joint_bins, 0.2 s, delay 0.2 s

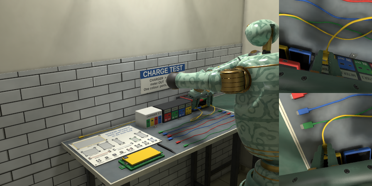R joints 108 18 -118 78 -99 78 -154, 568 -105 47, 0 0 -100, -14 99 0, 11. L joints 94 21 -94 97 -142 98 -123, 538 54 68, 26 0 -97, -14 99 -3, 15. Torso joints 260. Base. Camera -723 1162 604, 84 -47 -26, -49 -87 -3

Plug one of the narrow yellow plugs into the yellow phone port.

128 128 128 128 128 128 128 0 128 128 128 128 128 128 128 0 128 128 128 128
